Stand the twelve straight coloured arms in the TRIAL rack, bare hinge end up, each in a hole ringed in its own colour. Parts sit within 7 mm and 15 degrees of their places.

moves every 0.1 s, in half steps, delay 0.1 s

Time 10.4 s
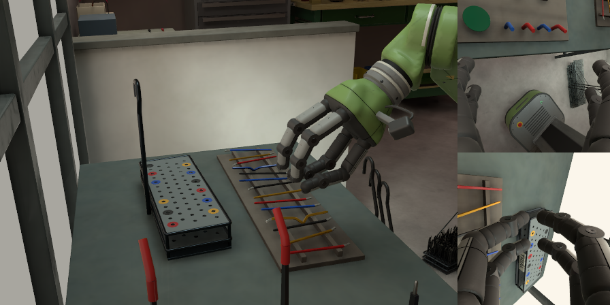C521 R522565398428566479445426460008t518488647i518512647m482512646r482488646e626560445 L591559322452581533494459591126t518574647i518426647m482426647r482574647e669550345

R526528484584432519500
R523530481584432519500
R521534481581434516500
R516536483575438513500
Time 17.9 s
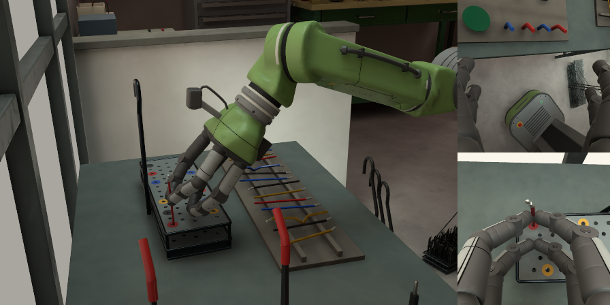C521 R483575402438577482472500596000t518493647i518507647m482507646r482493646e594545438 L591559322452581533494459591126t518574647i518426647m482426647r482574647e669551345

hold
hold
hold
hold
hold
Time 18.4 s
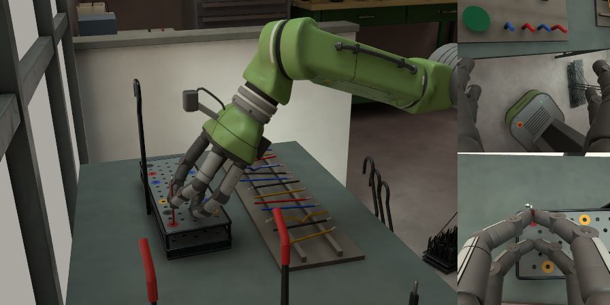C521 R484576402441579483472500596000t518493647i518507647m482507646r482493646e592543438 L591559322452581533494459591126t518574647i518426647m482426647r482574647e669551345

hold
R504496498
hold
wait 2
R501502501504500487500
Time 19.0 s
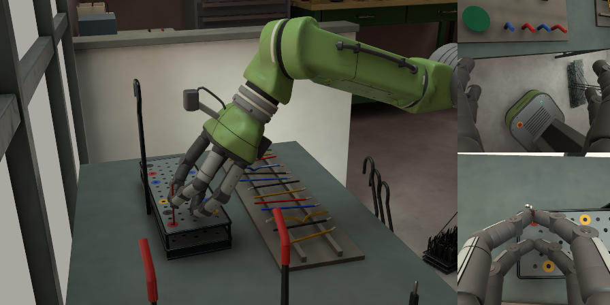C521 R484576402441579483472500596000t518493647i518507647m482507646r482493646e592543438 L591559322452581533494459591126t518574647i518426647m482426647r482574647e669551345

R501506501508500474500
R500504500509500470500
R499506499509500470500
R491500497508500471500
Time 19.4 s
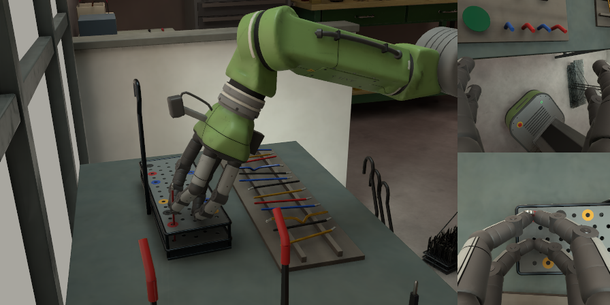C521 R484578402455588487472500596000t518493647i518507647m482507646r482493646e586536436 L591559322452581533494459591126t518574647i518426647m482426647r482574647e669551345

R489498498508500474500i500497499m500497499r500503499
R493498499505500483500t500501500i500499500m500499500r500501500
R501498499t500499500i500501500m500501500r500499500
R506498500t500498500m500501500r500499500
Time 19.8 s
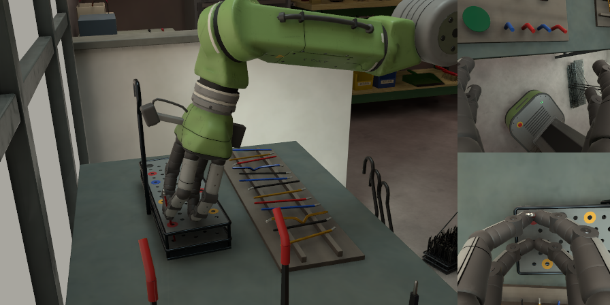C521 R482578402469595491472500596000t518492647i518508647m482507646r482493646e575523432 L591559322452581533494459591126t518574647i518426647m482426647r482574647e669551345

Rt500498500i500502500m500502500r500498500
Rt500497500i500503500m500503500r500497500
Rt500494500i500506500m500506500r500494500
Rt500495499m500505500r500495500
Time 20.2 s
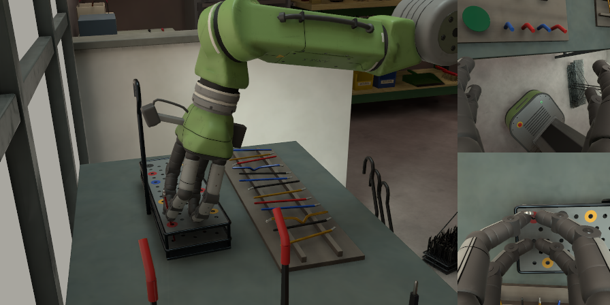C521 R482578401469595491472500596005t518489647i518510647m482509646r482491646e575523432 L591559322452581533494459591126t518574647i518426647m482426647r482574647e669551345

Rt500497499
R506494503
R519486509501500499500i500500499
R536478520501500496500t500501500e520518511
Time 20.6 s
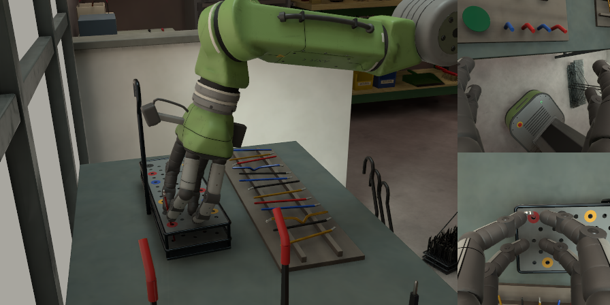C521 R482578402469595491472500596013t518485646i518515647m482514646r482486646e575523432 L591559322452581533494459591126t518574647i518426647m482426647r482574647e669551345

R561472546503502491500e530530520
R580468572505502483500t500502500i500498500m500498500r500502500
R586472592506502470500t500502499i500496499m500496499r500504499
R584480598510502457500t500502499i500496499
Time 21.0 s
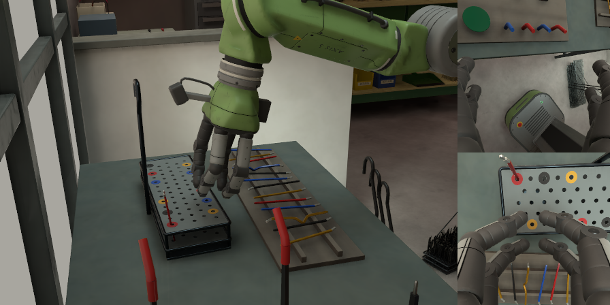C521 R495572412477597493473500596011t518487646i518513646m482513646r482487646e582528437 L591559322452581533494459591126t518574647i518426647m482426647r482574647e669550345

R578490601513502451500t500501500i500499500m500499500r500501500
R574502600515502451500t500501500i500498499m500498499r500502499
R568520597513502454500t500501500
R559532586511502459500t500499500i500500501m500500501r500500501
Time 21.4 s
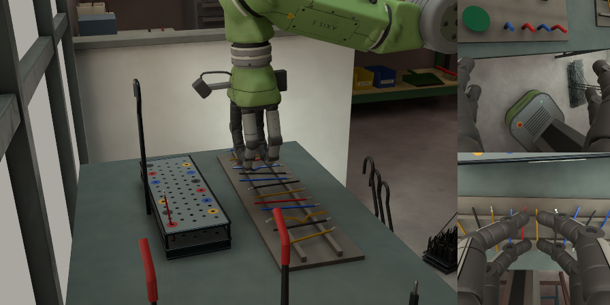C521 R511572433507600502474500597006t518488646i518510645m482510645r482490645e582521444 L591559322452581533494459591126t518574647i518426647m482426647r482574647e669550345

R540534560509502467500t500501500i500498500m500499500r500501500e475492515
R522530529506502479500e476510505 Le497502497
R509518508t500500501i500502501m500502501r500498501
Ri500503501
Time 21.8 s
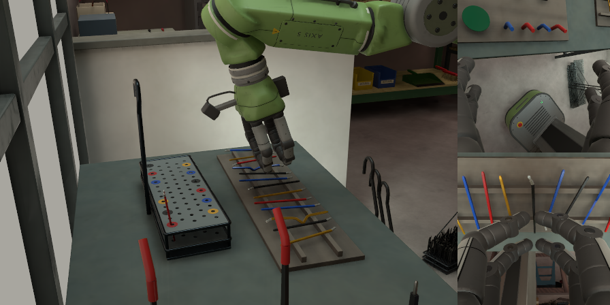C521 R518579443527596506476500597004t518489646i518509646m482509645r482491645e579519448 L591559322452581533494459591126t518574647i518426647m482426647r482574647e669551345

hold
hold
hold
hold
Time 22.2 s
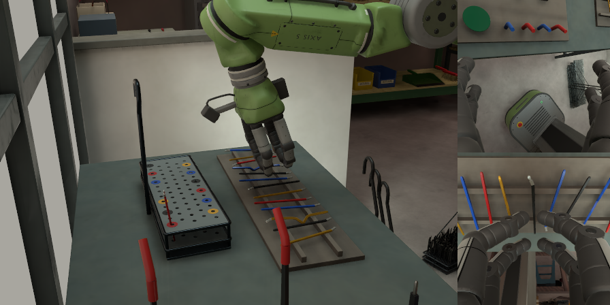C521 R518579443527596507476500597008t518488647i518512647m482512647r482488647e578519448 L591559322452581533494459591126t518574647i518426647m482426647r482574647e669551345

R503514500500498500500
R503530500
R506534500
R503524500
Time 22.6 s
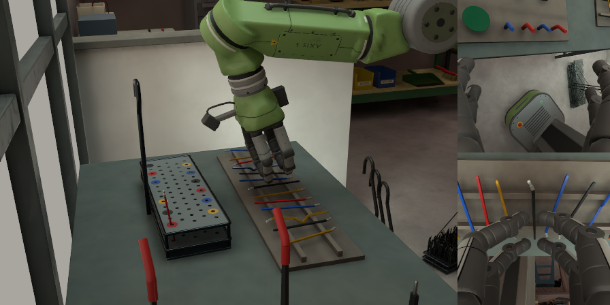C521 R518583443527596507475500597008t518488647i518512647m482512647r482488647e578521448 L591559322452581533494459591126t518574647i518426647m482426647r482574647e669551345

R503516500
R503508500
R506506500
R504504498
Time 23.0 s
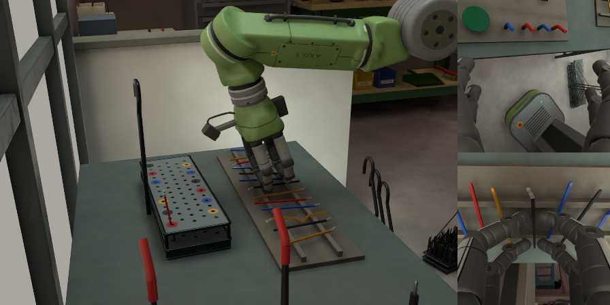C521 R518586443527596507475500597008t518488647i518512647m482512647r482488647e578524448 L591559322452581533494459591126t518574647i518426647m482426647r482574647e669551345

hold
R503498500
hold
Rt500505500i500495500m500495500r500505500
hold
Rt500506500i500495500m500494500r500506500
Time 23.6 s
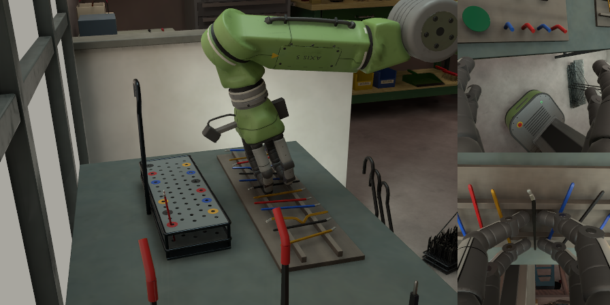C521 R518587443527596507475500597006t518489647i518511647m482511647r482489647e578525448 L591559322452581533494459591126t518574647i518426647m482426647r482574647e669551345

Rt500501499i500499499m500498499r500502499
Rt500503498i500496498m500496498r500504498
Ri500495498
Rt500504499i500494498m500495498r500505498
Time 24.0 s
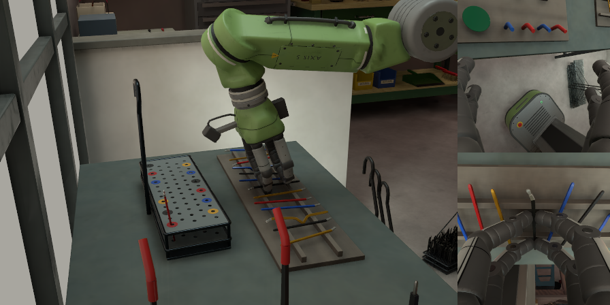C521 R518587443527596507475500597000t518492647i518509647m482507647r482493647e578525448 L591559322452581533494459591126t518574647i518426647m482426647r482574647e669551345

hold
hold
hold
R503488500499498504500
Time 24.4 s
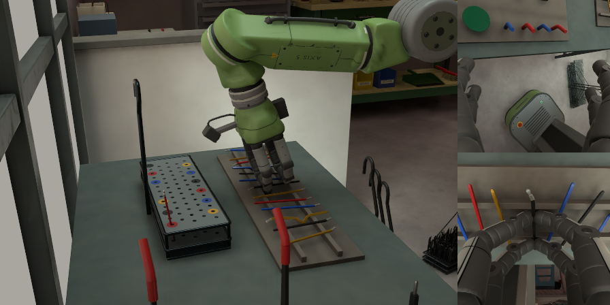C521 R518587443527596507475500597000t518493647i518508647m482506646r482494646e578525448 L591559322452581533494459591126t518574647i518426647m482426647r482574647e669551345

R503476500495498506500
R497460494490496510500
R490450490485494516500
R483450484474490528500
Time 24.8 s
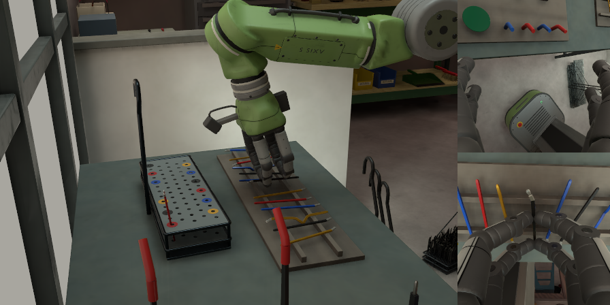C521 R517583442523597504473502596000t518493647i518508647m482506646r482494646e580524449 L591559322452581533494459591126t518574647i518426647m482426647r482574647e669551345

R478458479466488536500e536538520 Le499496499
R474464478463486542500
R469468474465486546500
R467472471466486548500
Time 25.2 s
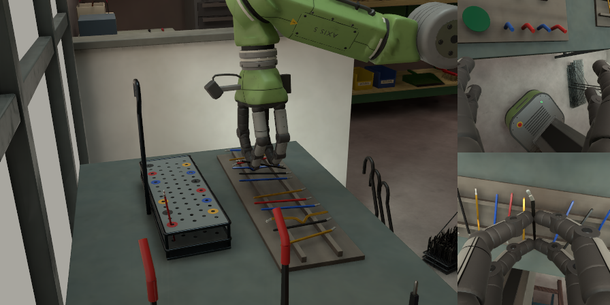C521 R512574438500599484463515592000t518493647i518508647m482506646r482494646e587530452 L591559322452581533494459591126t518574647i518426647m482426647r482574647e669550345

R465478467468486549500
R464482466469486550500
R462486464469488550500
R458488463469488553500
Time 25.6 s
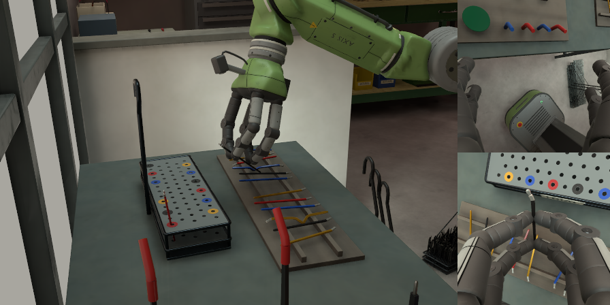C521 R503569431471587461448520583000t518493647i518508647m482506646r482494646e595540455 L591559322452581533494459591126t518574647i518426647m482426647r482574647e669550345

R456492462472490556500
R456496459475492556500
R455500458475494556500
R455506458478496553500
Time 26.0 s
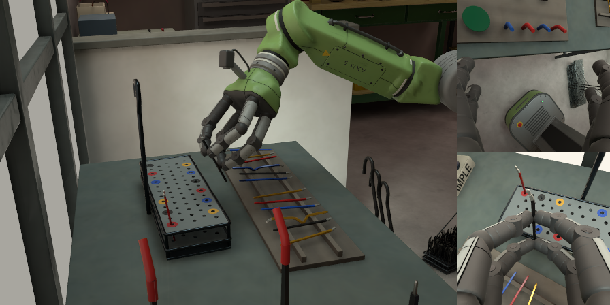C521 R493567422446562443435513575000t518493647i518508647m482506646r482494646e601551456 L591559322452581533494459591126t518574647i518426647m482426647r482574647e669550345

R456512462479498549500
R469514471486500536500
R483514484489502523500
R494508492
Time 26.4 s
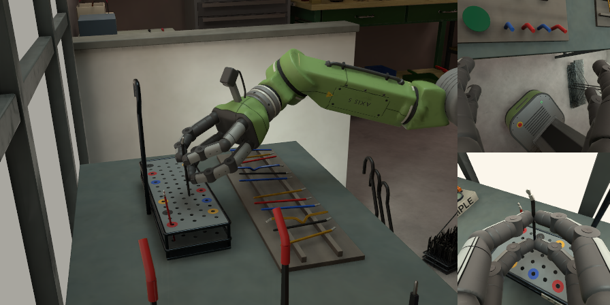C521 R485568415433535435431503572000t518493647i518508647m482506646r482494646e603557455 L591559322452581533494459591126t518574647i518426647m482426647r482574647e669550345

R500504497499500504500
hold
R503498500
R501498499
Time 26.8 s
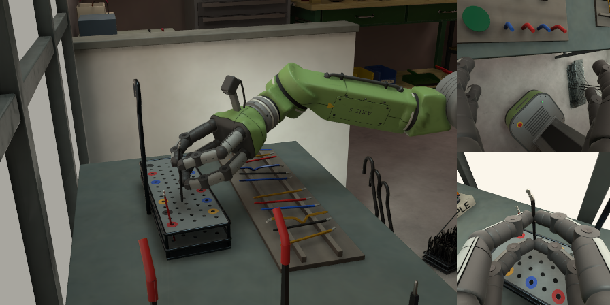C521 R483569413430529434431500573000t518493647i518508647m482506646r482494646e604558455 L591559322452581533494459591126t518574647i518426647m482426647r482574647e669551345

R487500493
R474504487499500499500
R474506487
R484508491
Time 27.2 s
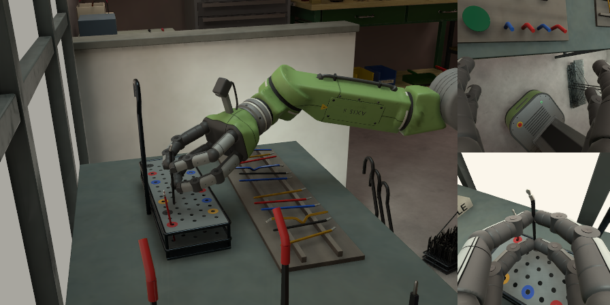C521 R479570412430529434431501573000t518493647i518508647m482506646r482494646e601557455 L591559322452581533494459591126t518574647i518426647m482426647r482574647e669550345

R496510496
R501512499
R504518501
R504520501501500499500
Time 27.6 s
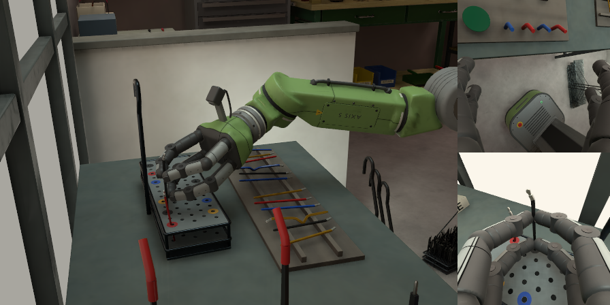C521 R477573411430529434431501573000t518493647i518508647m482506646r482494646e599556454 L591559322452581533494459591126t518574647i518426647m482426647r482574647e669551345

R507516504510500490500
R510510504519500480500
R510498504525500474500
R509494503526500472500
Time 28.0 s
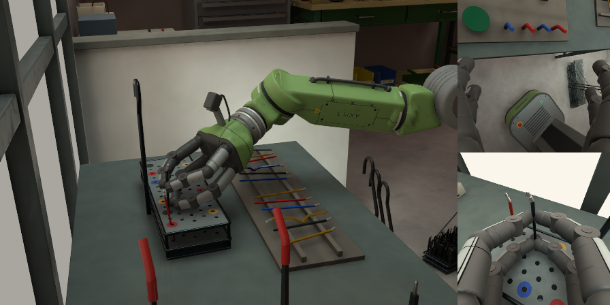C521 R478576411433537436431501573000t518493647i518508647m482506646r482494646e598555454 L591559322452581533494459591126t518574647i518426647m482426647r482574647e669550345

R507490501526500472500
R506490500526500472500
R503488500526500472500
R503488500523500475500
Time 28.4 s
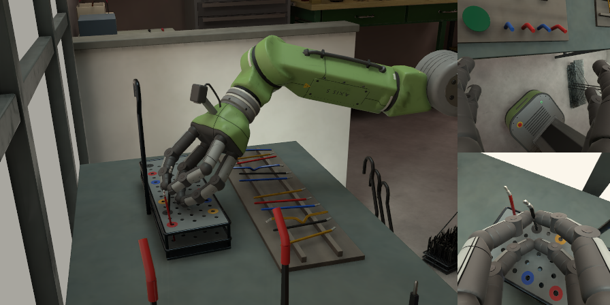C521 R480576412444563446432501573000t518493647i518508647m482506646r482494646e592548452 L591559322452581533494459591126t518574647i518426647m482426647r482574647e669551345

R504492498515500484500
hold
R504496501
hold
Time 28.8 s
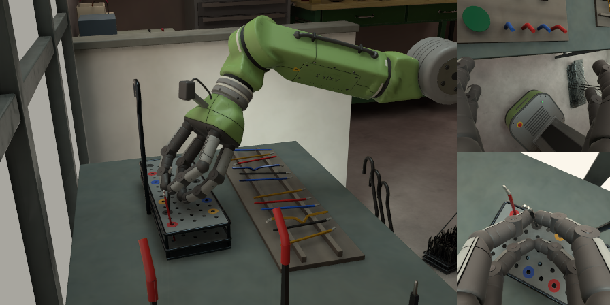C521 R480575412450573453432501573000t518493647i518508647m482506646r482494646e587542450 L591559322452581533494459591126t518574647i518426647m482426647r482574647e669551345

R503498500501500499500
R504502498510500490500
R506504497518500481500
R503504497523500478500e460458479
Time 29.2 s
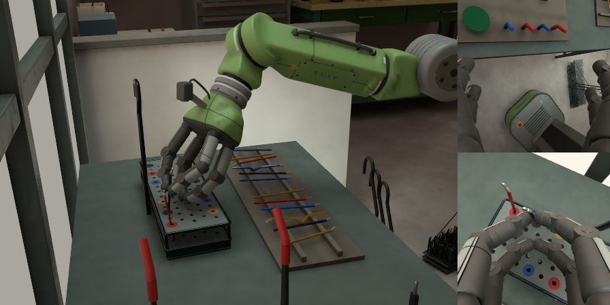C521 R480576412454577456432501573000t518493647i518508647m482506646r482494646e586541449 L591559322452581533494459591126t518574647i518426647m482426647r482574647e669551345

R501504496525500477500
R496500493523500475500
R491498489521500478500t500503499i500497499m500497499r500503499
R496498493514500485500t500501500i500499500m500499500r500501500
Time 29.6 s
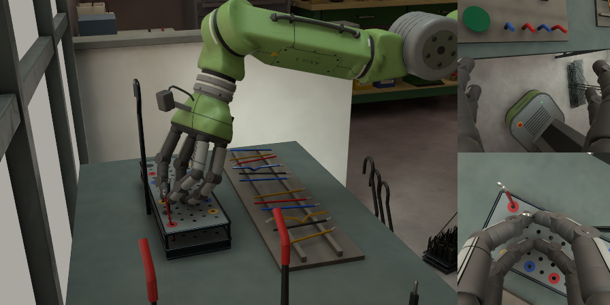C521 R480577411468589469432501573000t518493647i518508647m482506646r482494646e578531445 L591559322452581533494459591126t518574647i518426647m482426647r482574647e669551345

Rt500499500i500501500m500501500r500499500
Rt500498500m500501500r500499500
Rt500497500i500501500m500502500r500498500
Rt500497500i500502500m500503500r500497500
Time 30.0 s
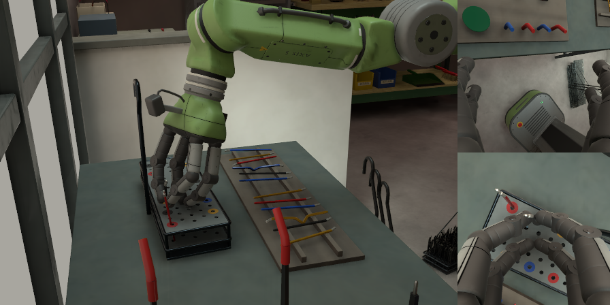C521 R479578411472592473432501573002t518491647i518510647m482508647r482492647e573525442 L591559322452581533494459591126t518574647i518426647m482426647r482574647e669551345

Rt500494500i500505500m500506500r500494500
hold
Rt500497500i500503500
R506496503
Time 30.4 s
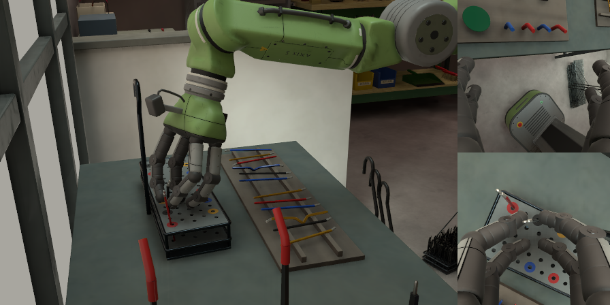C521 R479578411472592473432500573012t518486647i518514647m482513647r482487647e573525442 L591559322452581533494459591126t518574647i518426647m482426647r482574647e669551345

R512490508502496504500r500499500
R519484518504490507500
R534480534510478512500
R547476549516466518500t500502500i500498500m500499500r500501500
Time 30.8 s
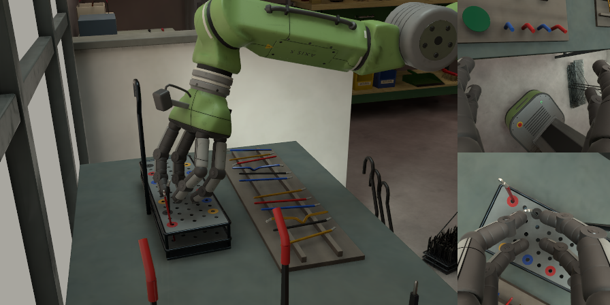C521 R481576413470592473430498571013t518485647i518514647m482514647r482486647e575527443 L591559322452581533494459591126t518574647i518426647m482426647r482574647e669551345

R554478559528444529500t500504498i500494498m500495498r500505498
R551480562541424538500t500502500i500498500m500498500r500502500e563568521 Le499496499
R551486559548414542500t500501500
R550488558554414542500
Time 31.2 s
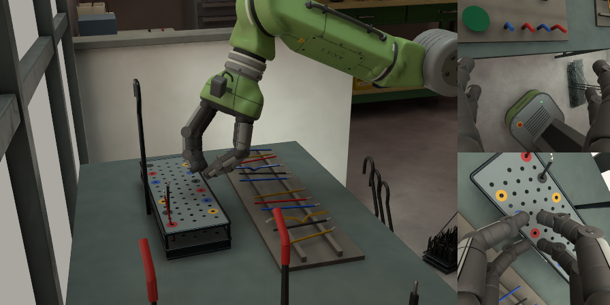C521 R491572425459589478411467531007t518488646i518511646m482511646r482489646e587539448 L591559322452581533494459591126t518574647i518426647m482426647r482574647e669551345

R550490558559414539500
R550492552563416538500
R551496551568418536500
R554500548569420535500
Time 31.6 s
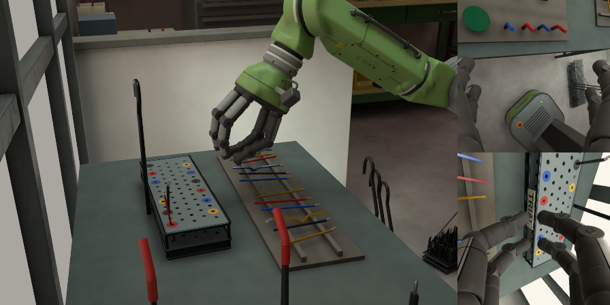C521 R500570437446583485427445460008t518488647i518512647m482512647r482488647e602551452 L591559322452581533494459591126t518574647i518426647m482426647r482574647e669551345

R555504544572424532500
R555512541576426530500
R552524535576432527500
R546532527570440522500
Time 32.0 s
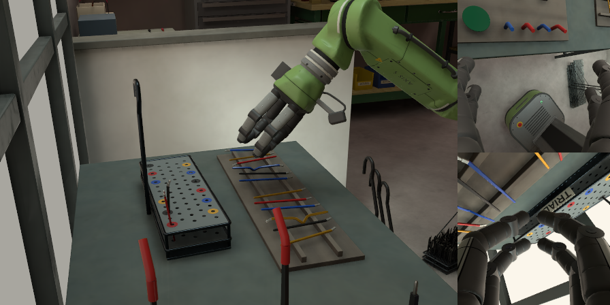C521 R511571446433574493475468409008t518488647i518512647m482512647r482488647e618561454 L591559322452581533494459591126t518574647i518426647m482426647r482574647e669550345

R530532515551456515500
R514524505534474510500
R504512501517488505500
R501504499
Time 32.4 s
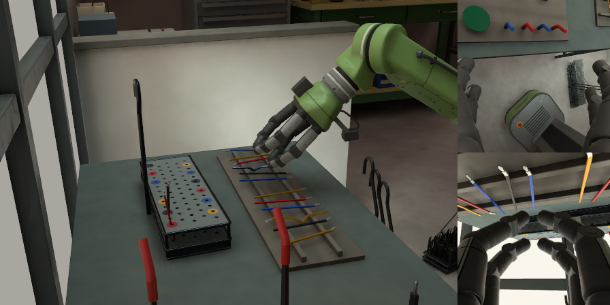C521 R515577449427568498503499400008t518488647i518512647m482512647r482488647e631566454 L591559322452581533494459591126t518574647i518426647m482426647r482574647e669550345

hold
hold
R503514500
R503528497500498500500
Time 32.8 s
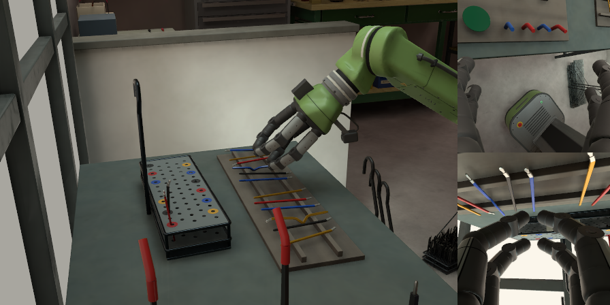C521 R515577449427568498504500400008t518488647i518512647m482512647r482488647e631567454 L591559322452581533494459591126t518574647i518426647m482426647r482574647e669550345

R503532497
R501524499
R503516500
R503508500
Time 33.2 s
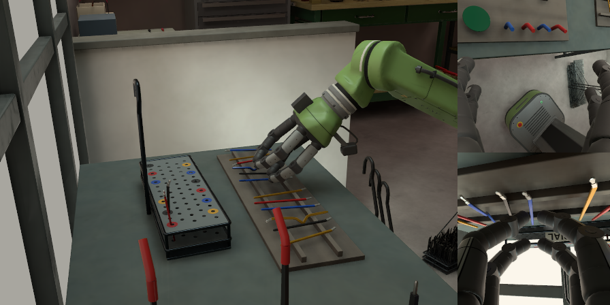C521 R515584448427568497504500400008t518488647i518512647m482512647r482488647e633568455 L591559322452581533494459591126t518574647i518426647m482426647r482574647e669550345

R503502494499508501500
R502500489499518501500
R503500491500520500500
R501502499500516500500
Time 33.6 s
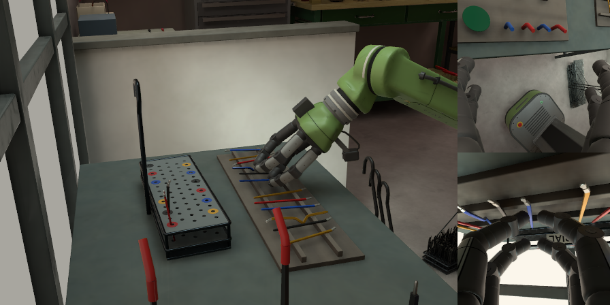C521 R516584447427568502497500400008t518488647i518512647m482512647r482488647e634568454 L591559322452581533494459591126t518574647i518426647m482426647r482574647e669550345

R501502501500510500500
R501504501
hold
hold
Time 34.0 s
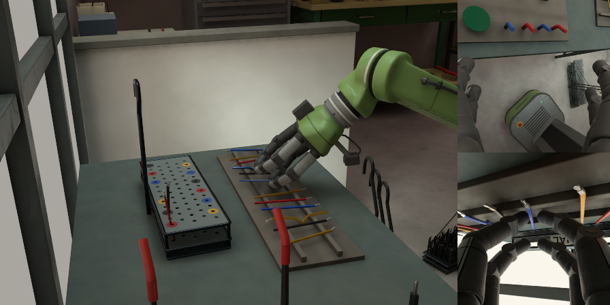C521 R515585447427568507491500400008t518488647i518512647m482512647r482488647e633568454 L591559322452581533494459591126t518574647i518426647m482426647r482574647e669550345

hold
Rt500505500i500494500m500495500r500505500
hold
Rt500505500i500494500m500495500r500505500
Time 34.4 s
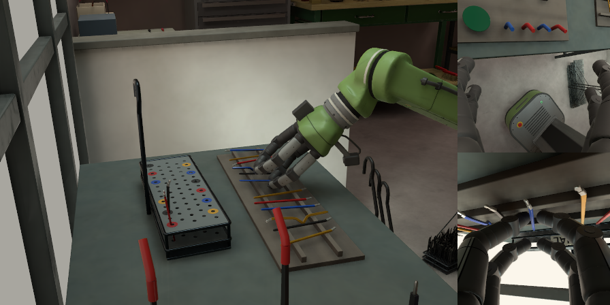C521 R515585447427568507491500400003t518491647i518510647m482510647r482490647e633568454 L591559322452581533494459591126t518574647i518426647m482426647r482574647e669551345

Rt500501500i500498499
Rt500503498i500494497m500496498r500503498
Rm500497498r500503498
Rt500505498i500494498m500496498r500504498
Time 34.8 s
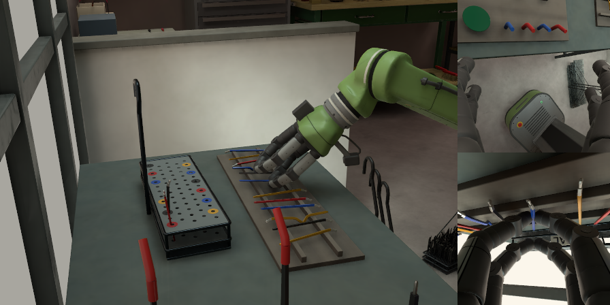C521 R515585447427568507491500400000t518492647i518507647m482506646r482493646e633568454 L591559322452581533494459591126t518574647i518426647m482426647r482574647e669550345

hold
hold
hold
R501488501494504500500
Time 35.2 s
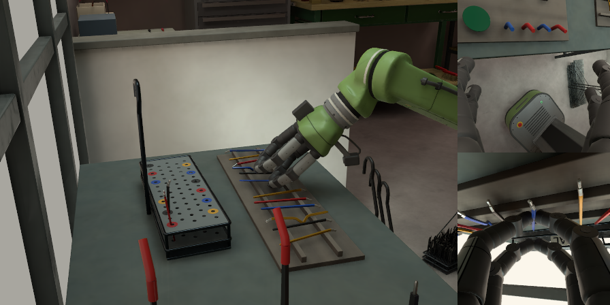C521 R515585447427568507491500400000t518493647i518508647m482506646r482493646e633568454 L591559322452581533494459591126t518574647i518426647m482426647r482574647e669550345

R500476503489510500500
R490460502479518502500
R480448501468528502500
R470448502448546503500
